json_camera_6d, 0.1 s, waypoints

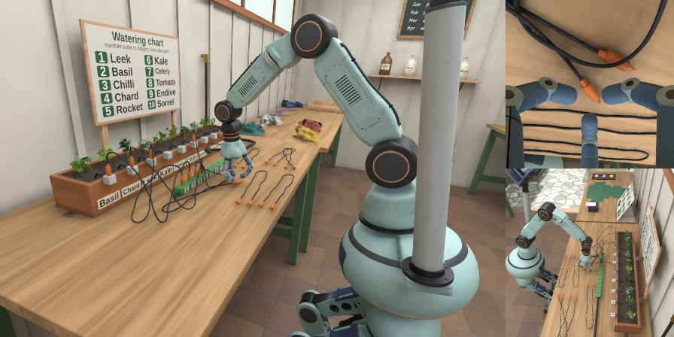R -62 36 1018, 8 92 39, 54 -36 76, 29, tips 0 -23 132, 19 11 133, -19 11 133. Base. Camera 418, 6 -94 -35
{"arm": {"position": [-0.062, 0.036, 1.018], "rotation": [-0.837, -0.153, 0.525, 0.541, -0.365, 0.757], "gripper": 0.029, "thumb": [0.000, -0.023, 0.132], "index": [0.019, 0.011, 0.133], "middle": [-0.019, 0.011, 0.133]}, "base": [0.000, 0.000, 0.000]}

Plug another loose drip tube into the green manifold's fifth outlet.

{"arm": {"position": [-0.065, 0.050, 1.019], "rotation": [-0.797, -0.185, 0.575, 0.599, -0.356, 0.717], "gripper": 0.029, "thumb": [0.000, -0.023, 0.132], "index": [0.020, 0.011, 0.133], "middle": [-0.019, 0.011, 0.133]}, "base": [0.000, 0.000, 0.000]}
